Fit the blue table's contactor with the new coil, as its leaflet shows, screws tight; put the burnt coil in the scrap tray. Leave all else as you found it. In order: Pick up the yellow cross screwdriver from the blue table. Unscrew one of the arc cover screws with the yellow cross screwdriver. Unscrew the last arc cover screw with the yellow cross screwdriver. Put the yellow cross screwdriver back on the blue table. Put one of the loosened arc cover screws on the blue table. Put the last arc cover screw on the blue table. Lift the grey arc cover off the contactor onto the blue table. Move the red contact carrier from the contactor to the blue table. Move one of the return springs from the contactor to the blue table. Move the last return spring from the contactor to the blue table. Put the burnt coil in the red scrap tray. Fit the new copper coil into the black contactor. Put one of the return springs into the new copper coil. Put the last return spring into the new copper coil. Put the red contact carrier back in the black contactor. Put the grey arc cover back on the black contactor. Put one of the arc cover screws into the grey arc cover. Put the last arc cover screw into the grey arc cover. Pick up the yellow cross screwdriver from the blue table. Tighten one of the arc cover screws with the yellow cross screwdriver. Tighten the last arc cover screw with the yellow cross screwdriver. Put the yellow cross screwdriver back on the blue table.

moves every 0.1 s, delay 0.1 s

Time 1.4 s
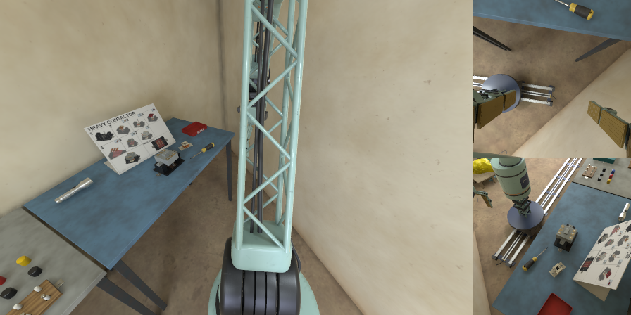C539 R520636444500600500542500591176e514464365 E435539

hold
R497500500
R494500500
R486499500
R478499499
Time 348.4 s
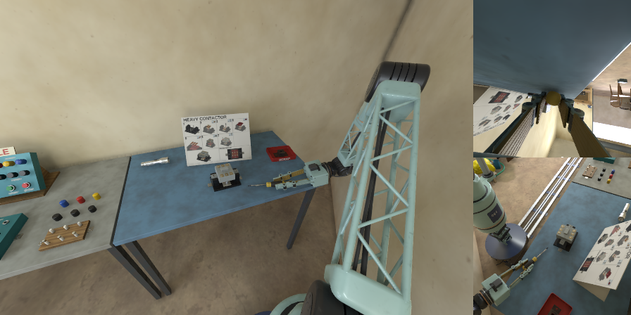C538 R557675417405531495505500400037e617538386 E480538

hold
hold
hold
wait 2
R500494500
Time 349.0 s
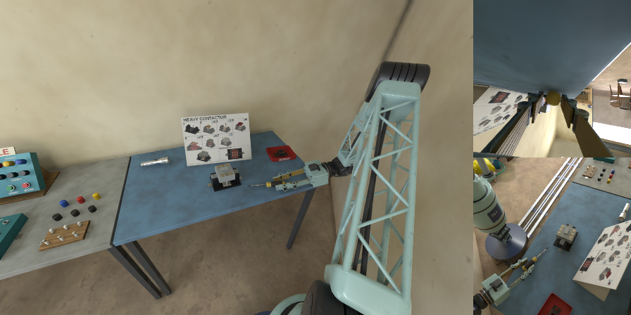C538 R557675417405531495505500400050e617538386 E480538

R500487500500500500531
R500475500500500497500
R500465500500500495500
R500459499500500491500
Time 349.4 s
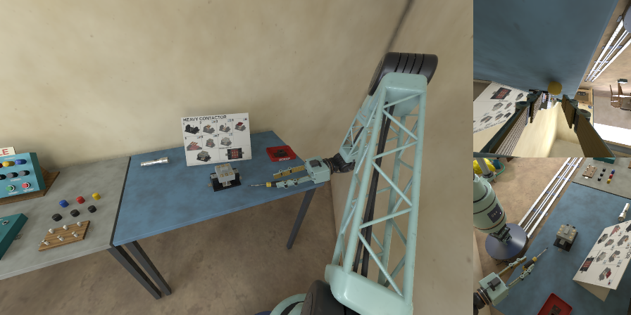C538 R557665417406535496505500400068e614526382 E480538

R501460500501500488500
R500460500501499486500
R500462501500499486500
R500463500500499486500
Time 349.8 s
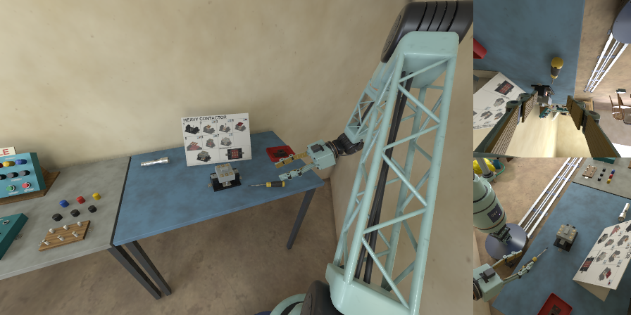C538 R557648417415553497504500400080e602500368 E480538

R500466500501499486500
R500470500501499488500
R500479501500499491500
R501487501500499495500
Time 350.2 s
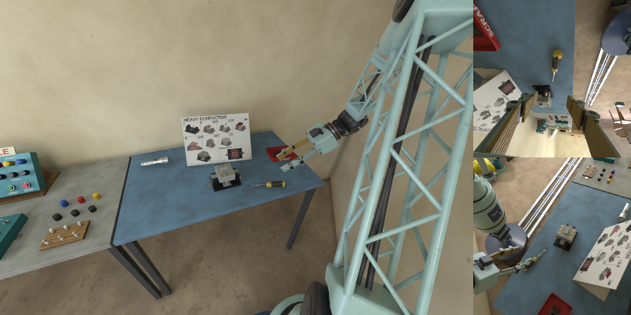C538 R558634417427568497504501400080e590483356 E480538

R499494500
hold
R500500500
hold
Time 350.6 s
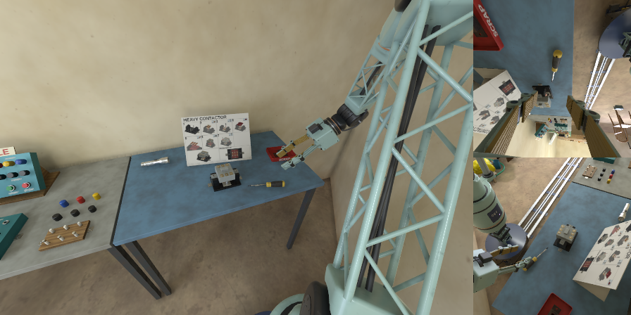C538 R558633417427569497505500400080e588482355 E480538

hold
hold
hold
hold
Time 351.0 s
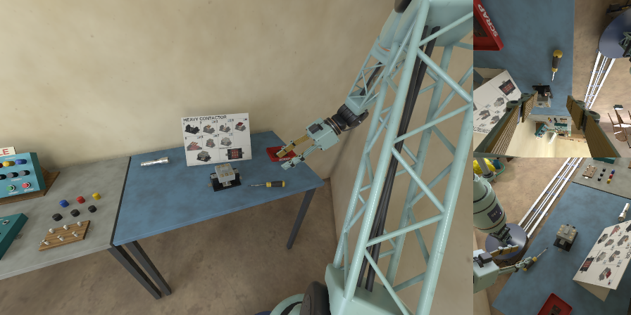C538 R558633417427568497505500400080e588482355 E480538

hold
hold
hold
hold
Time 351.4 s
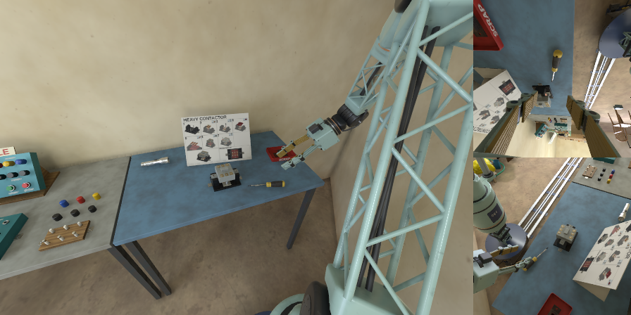C538 R558633417427568497505500400080e588482355 E480538

done
